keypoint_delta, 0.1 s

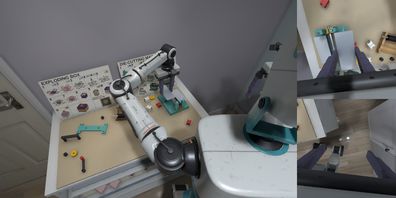R 511 528 499, 0 100 0, 100 0 -1, 128. L 71 632 657, 0 100 -1, -92 -1 -40, 52. Base. Camera 784, -4 73 69, 100 6 0

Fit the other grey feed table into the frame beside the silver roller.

R500500500500500499500500499 L512535514510500504491499498 B500500500
